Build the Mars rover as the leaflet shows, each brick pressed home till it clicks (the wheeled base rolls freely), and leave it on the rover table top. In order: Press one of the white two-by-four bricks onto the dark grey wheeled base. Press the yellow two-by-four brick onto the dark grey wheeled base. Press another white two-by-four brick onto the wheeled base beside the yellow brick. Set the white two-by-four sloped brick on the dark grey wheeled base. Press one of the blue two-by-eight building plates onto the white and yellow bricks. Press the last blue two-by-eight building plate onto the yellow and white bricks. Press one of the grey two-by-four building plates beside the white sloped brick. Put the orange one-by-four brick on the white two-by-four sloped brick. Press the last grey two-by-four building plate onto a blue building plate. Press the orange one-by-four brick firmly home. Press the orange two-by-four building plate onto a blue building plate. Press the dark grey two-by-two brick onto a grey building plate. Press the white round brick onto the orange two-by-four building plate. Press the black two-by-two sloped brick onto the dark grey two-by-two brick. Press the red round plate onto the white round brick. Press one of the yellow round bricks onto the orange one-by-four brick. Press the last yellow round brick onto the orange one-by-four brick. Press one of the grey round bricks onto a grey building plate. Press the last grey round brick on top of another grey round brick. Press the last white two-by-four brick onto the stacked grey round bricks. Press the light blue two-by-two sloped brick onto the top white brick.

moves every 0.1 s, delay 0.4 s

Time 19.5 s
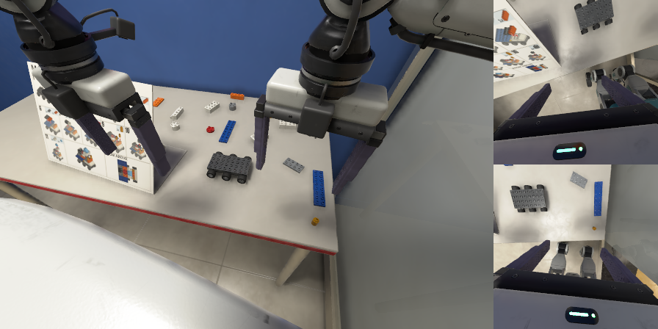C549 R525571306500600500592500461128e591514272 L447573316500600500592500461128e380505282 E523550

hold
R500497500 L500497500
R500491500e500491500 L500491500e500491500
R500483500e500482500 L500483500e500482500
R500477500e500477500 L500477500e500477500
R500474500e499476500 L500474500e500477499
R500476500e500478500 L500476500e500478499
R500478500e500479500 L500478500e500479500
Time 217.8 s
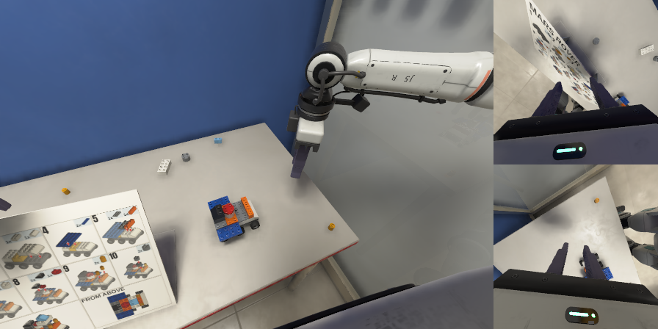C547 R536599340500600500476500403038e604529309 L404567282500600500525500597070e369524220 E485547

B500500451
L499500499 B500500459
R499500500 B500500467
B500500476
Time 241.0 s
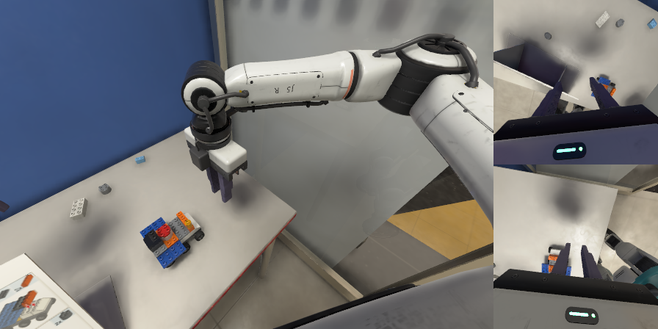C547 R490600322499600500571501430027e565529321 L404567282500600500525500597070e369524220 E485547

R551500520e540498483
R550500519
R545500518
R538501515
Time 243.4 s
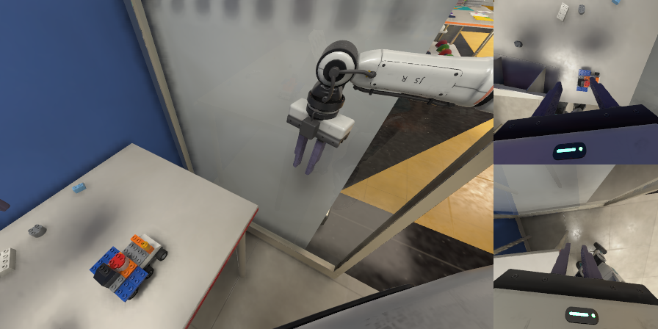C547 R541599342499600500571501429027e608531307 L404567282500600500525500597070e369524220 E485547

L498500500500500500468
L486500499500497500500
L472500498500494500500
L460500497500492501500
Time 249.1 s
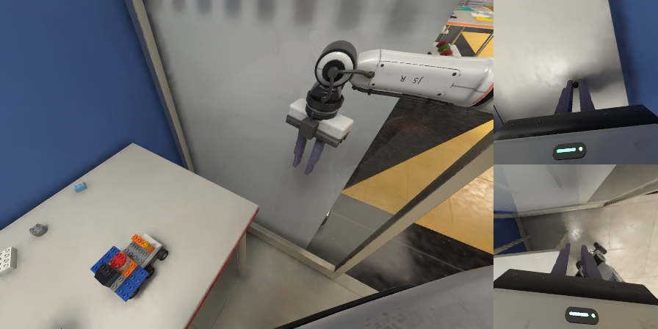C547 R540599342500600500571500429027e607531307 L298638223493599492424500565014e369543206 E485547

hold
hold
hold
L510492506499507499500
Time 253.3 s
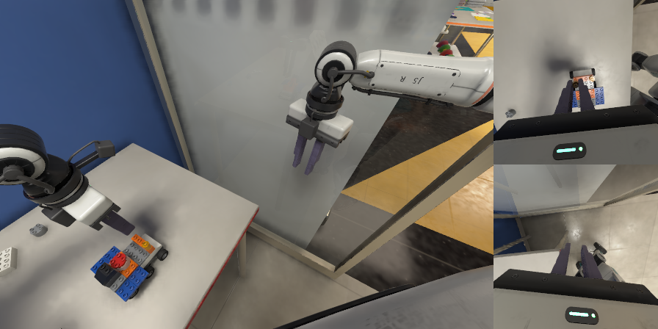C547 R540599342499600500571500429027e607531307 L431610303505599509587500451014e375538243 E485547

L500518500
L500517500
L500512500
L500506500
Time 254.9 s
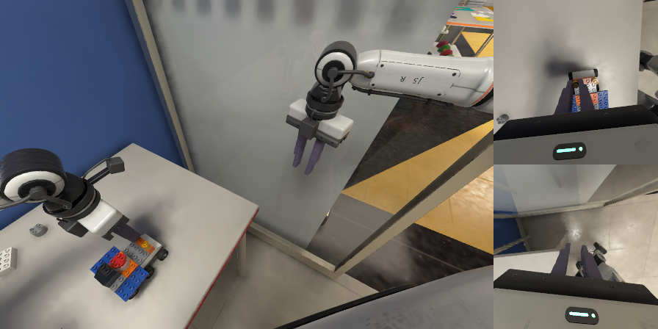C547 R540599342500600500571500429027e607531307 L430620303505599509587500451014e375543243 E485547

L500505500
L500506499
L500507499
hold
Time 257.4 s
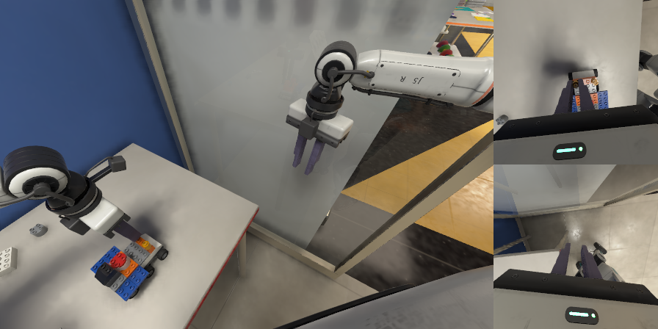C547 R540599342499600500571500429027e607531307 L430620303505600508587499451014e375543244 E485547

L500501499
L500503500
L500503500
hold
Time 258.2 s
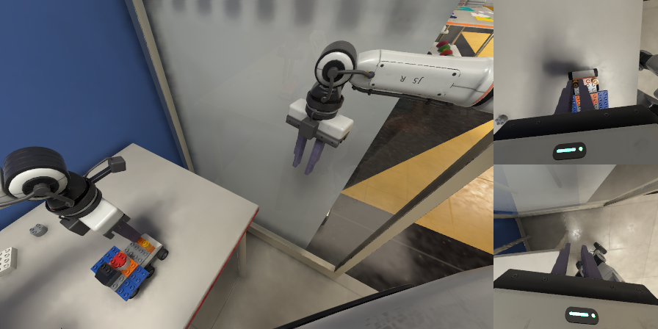C547 R540599342499600500571500429027e607531307 L430620303505600508587499451014e375543244 E485547

L500505500
L500505500
L500504500
hold
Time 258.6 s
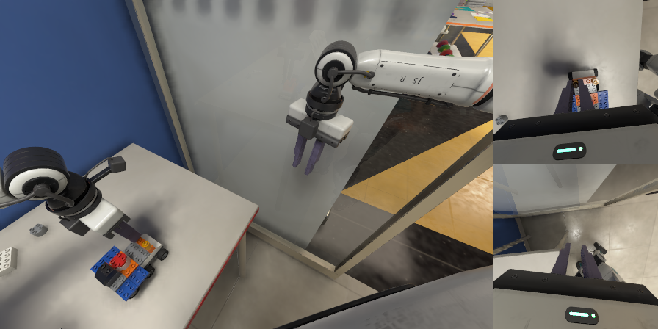C547 R540599342499600500571500429027e607531307 L430620303505600508587499451014e375543244 E485547

hold
hold
L499503499
hold
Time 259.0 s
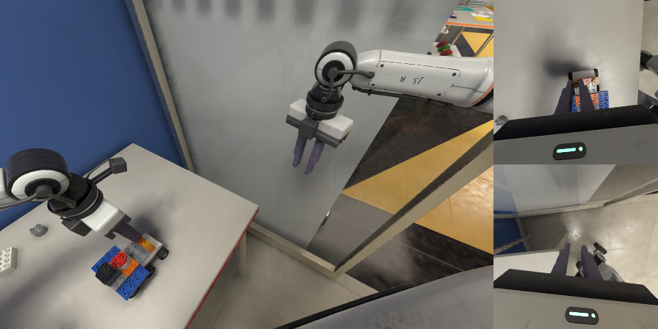C547 R540599342499600500571500429027e607531307 L430621303505600508587499451014e375543244 E485547

L499502499
hold
hold
L500502500500500500513
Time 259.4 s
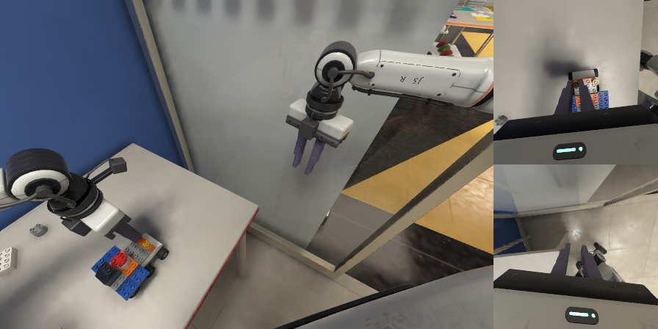C547 R540599342499600500571500429027e607531307 L430621303505600508587499451014e375543244 E485547

hold
hold
L499502499
hold
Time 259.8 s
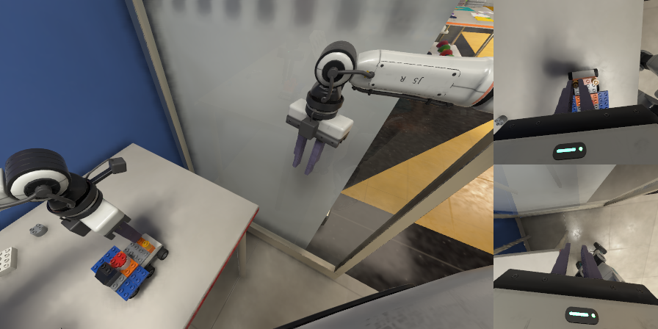C547 R540599342499600500571500429027e607531307 L430621303505600508587499451014e375543244 E485547

L500501500
L500498500
L500487500
L498476501500499500500
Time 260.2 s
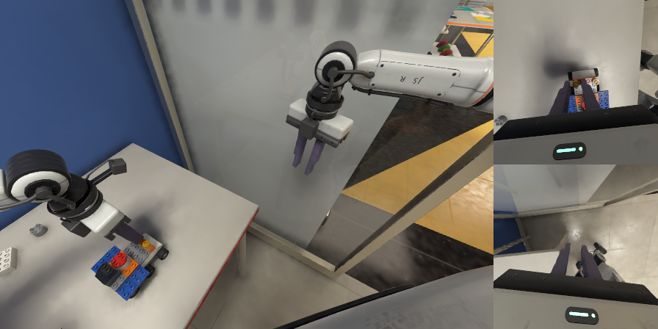C547 R540599342500600500571500429027e607531307 L430622303505600508587499451027e375543244 E485547

L487472502499493500500
L474474503499486500526
L461482505499480500500
L453491507498477501500e493492483
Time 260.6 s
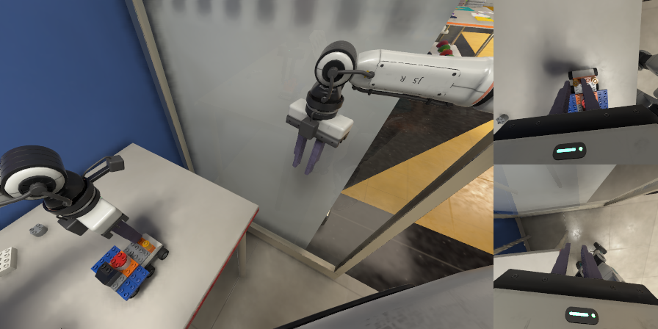C547 R540599342500600500571500429027e607531307 L430618303505600508587499451027e375543244 E485547

L449496508498475501500
L449498508498475501500
L449499507498475500500
L449500507499476500500
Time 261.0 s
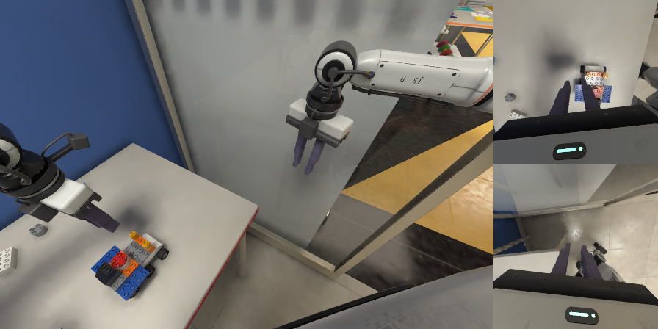C547 R540599342499600500571500429027e607531307 L417608305503600508596499473027e373539239 E485547

L449501507499476501500
L449503507499475501500
L450508507499475500500
L451513507499476500500
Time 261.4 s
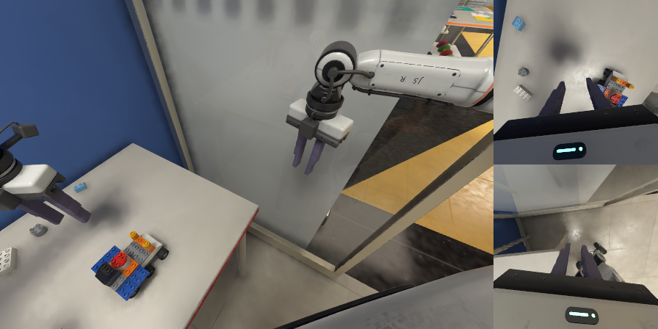C547 R540599342499600500571500429027e607531307 L395608308501600505599498510053e371537233 E485547

L453519507499476501500
L456524507499475501500
L461529506499476500500
L467532506499478500500
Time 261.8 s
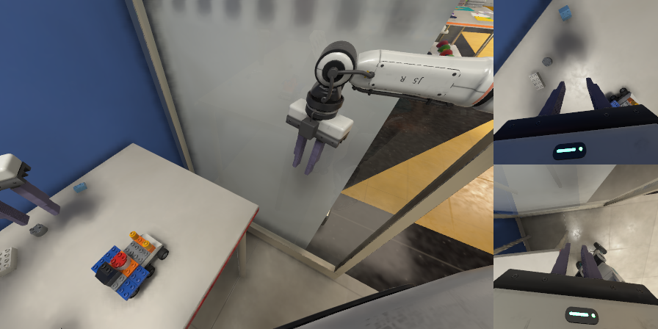C547 R540599342499600500571500429027e607531307 L373610311500600503589498546053e371538233 E485547

L474530505499481500500
L482525504500485501500
L491515502500492501500
hold
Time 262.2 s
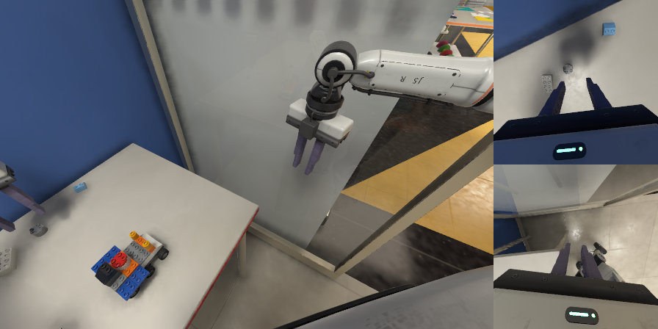C547 R540599342500600500571500429027e607531307 L354621313500600501566499575053e373542240 E485547

hold
hold
hold
L499508500500499500500
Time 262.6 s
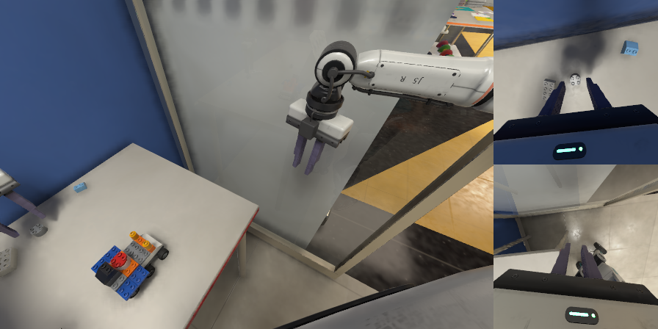C547 R540599342500600500571500429027e607531307 L348630314501600500551500586053e377547247 E485547

L499514499500498500500
L500516499
L500514500
L500513501
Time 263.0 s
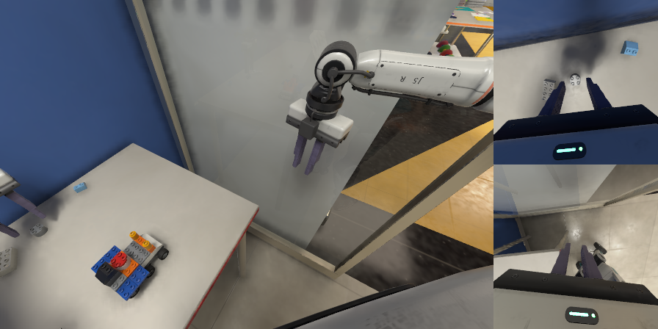C547 R540599342499600500571500429027e607531307 L348630314500600500551500586053e377547247 E485547

L500512500
L500507500
hold
hold
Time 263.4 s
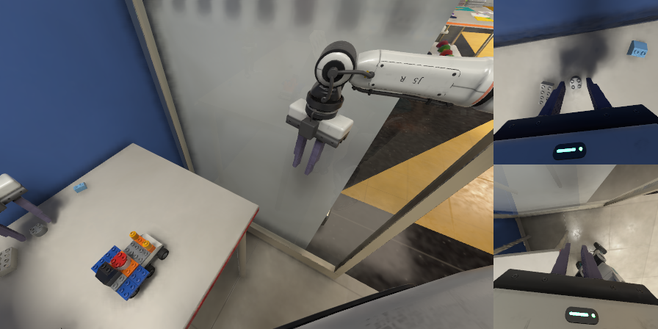C547 R540599342499600500571500429027e607531307 L348637314500600500550500587053e378550248 E485547

L500500500501500500460
L500500500500500500460
L500500500500500500460
L500500500500500500460
L500500500500499500490
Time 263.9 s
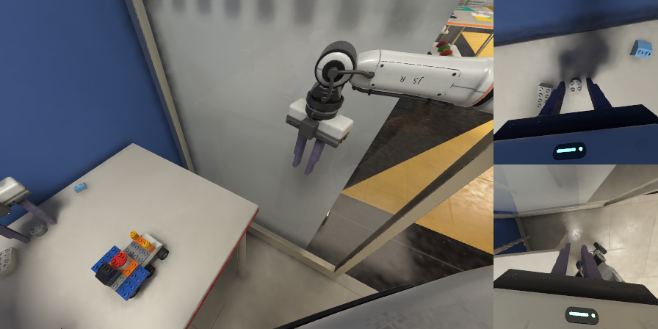C547 R540599342499600500571500429027e607531307 L348639314500600500550500587053e379551249 E485547

L500500500500500500490
L500499500500500500490
L500493500
L500486500
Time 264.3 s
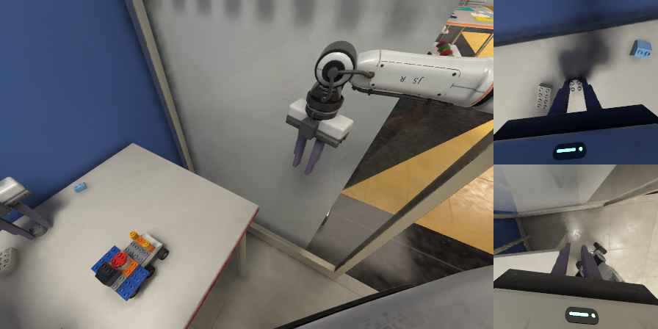C547 R540599342499600500571500429027e607531307 L347639314500600500550500587030e379551248 E485547

L500483500e496488497
L500484500
L501490500
hold
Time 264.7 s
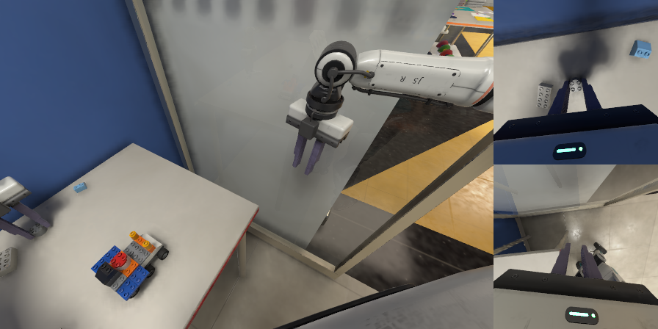C547 R540599342500600500571500429027e607531307 L348638314500600500550500587030e378551248 E485547

hold
hold
L508489498500507500500
L516477496500514500500
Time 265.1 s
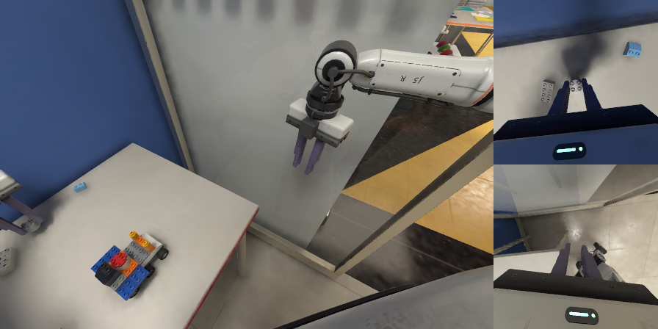C547 R540599342499600500571500429027e607530307 L348631314500600500550500587030e377547247 E485547

L525470493500519500500
L534469492500522500500
L541471491499524499500
L546475489499525499500
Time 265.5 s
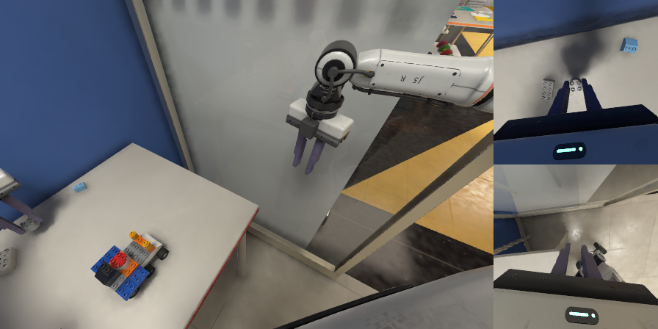C547 R540599342500600500571500429027e607530307 L350628313500600500556500583030e376546245 E485547

L549481488499525499500
L551487489499526499500
L552493488499526499500
L552496488499526499500
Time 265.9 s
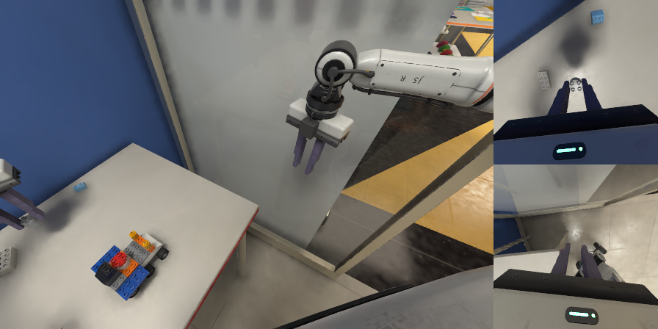C547 R540599342499600500571500429027e607530307 L365615310499600501580500560030e372540236 E485547

L553498488499525499500
L553500488500525499500
L553501488500526499500e503498511
L553501488499526499500e505496517
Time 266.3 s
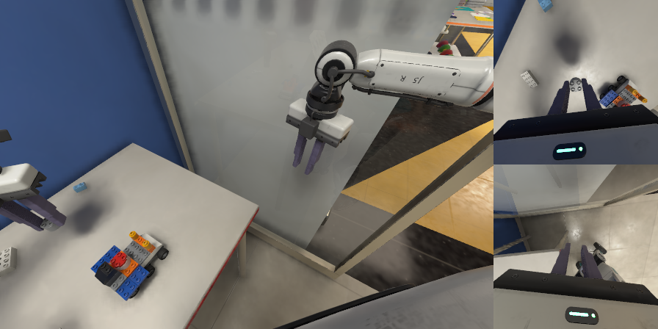C547 R540599342500600500571500429027e607530307 L387610305499600500597501525030e370538232 E485547

L551500489499525499500e507499520
L548500489500523499500
L541500490500520500500
L533500492500516500500
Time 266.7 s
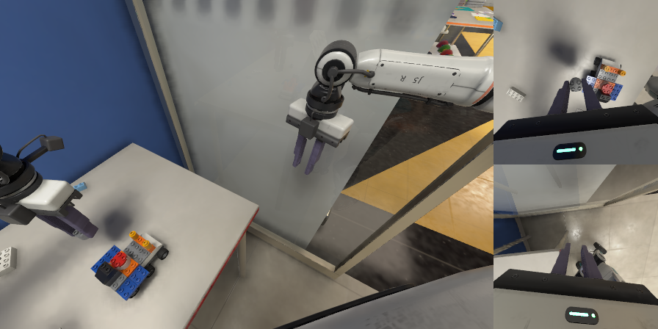C547 R540599342500600500571500429027e607530307 L410610300500600501599501486030e371538234 E485547

L519500496499509499500
hold
hold
hold
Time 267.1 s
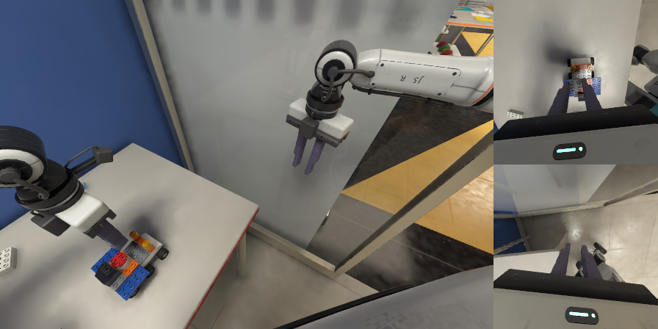C547 R540599342500600500571500429027e607530307 L430610295499600501589501455030e374538243 E485547

hold
L500506500500499500500
L500511501
L501513501501499500500
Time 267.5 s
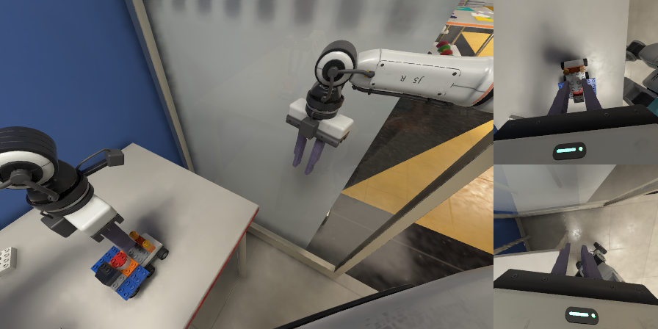C547 R540599342500600500571500429027e607530307 L433610295500600500587500451030e376538246 E485547

L501513501501498500500
L501511500
L500508501
L499511500
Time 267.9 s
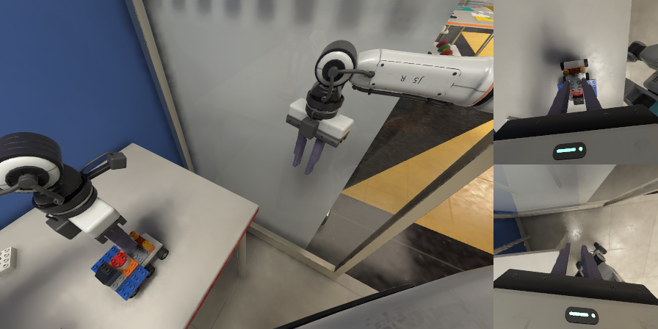C547 R540599342500600500571500429027e607530307 L433613295500600500588500452030e376539246 E485547

L499514499
L500511500
L500507500
hold
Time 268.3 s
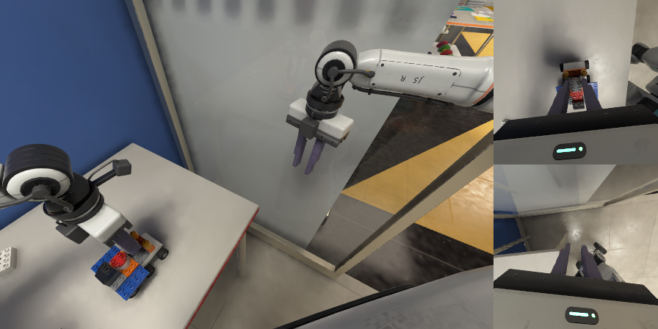C547 R540599342499600500571500429027e607530307 L433618295500600500588500453030e376541246 E485547

hold
hold
hold
hold
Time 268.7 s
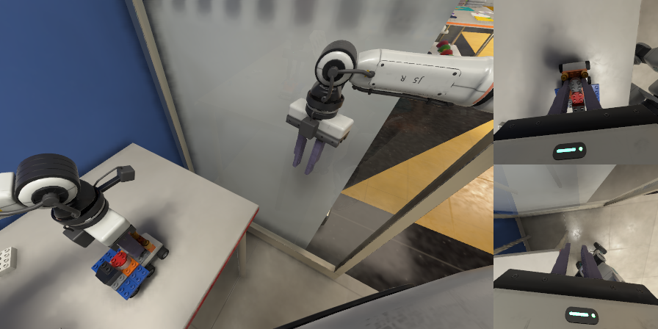C547 R540599342499600500571500429027e607530307 L433621295500600501588500453030e376543247 E485547

L500501499499501500500
L500499499
hold
hold
L499501500
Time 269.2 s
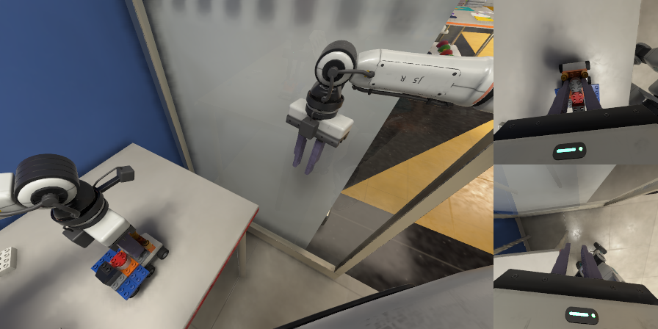C547 R540599342499600500571500429027e607530307 L433621295500600501588500453030e376543246 E485547

L499503500
hold
hold
hold
hold
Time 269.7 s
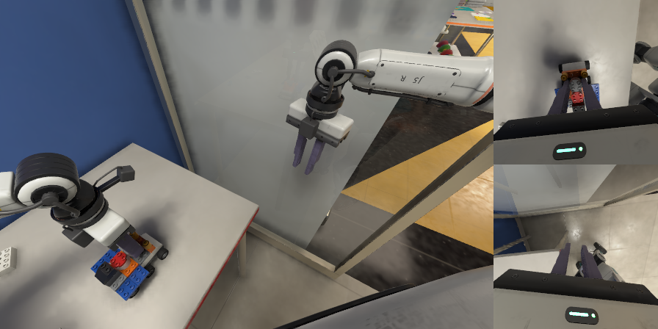C547 R540599342499600500571500429027e607530307 L433621295500600500588500452030e376543246 E485547

hold
L500502500
L500504500500501500500
L500505500
L500504500
L501503500
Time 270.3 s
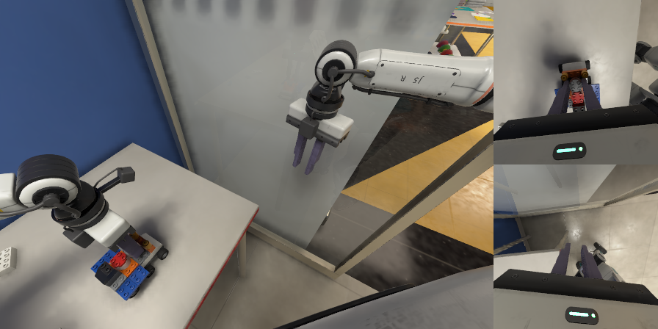C547 R540599342499600500571500429027e607530307 L433622295500600500588500452030e376543246 E485547

hold
hold
hold
hold
